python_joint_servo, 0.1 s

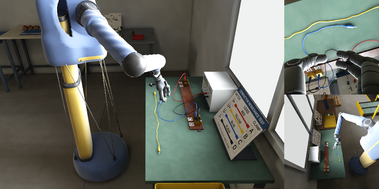R joints 56 68 -90 125 -54 -43 74, 564 -369 119, 34 -1 -94, 50 85 17, 24, tips 0 -24 158, 15 22 160, -15 23 160. Torso joints 926. Base. Camera 100 -1807 1066, 16 84 -52, 98 -21 -3
arm.servo_j([0.972, 1.194, -1.562, 2.189, -0.943, -0.759, 1.295])
arm.gripper.move(0.024)
arm.move_thumb(0.000, -0.024, 0.158)
arm.move_index(0.015, 0.022, 0.160)
arm.move_middle(-0.015, 0.023, 0.160)
torso.move(0.926)
base.move(0.000, 0.000, 0.000)

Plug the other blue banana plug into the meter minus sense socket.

arm.servo_j([1.016, 1.170, -1.595, 2.167, -0.987, -0.674, 1.089])
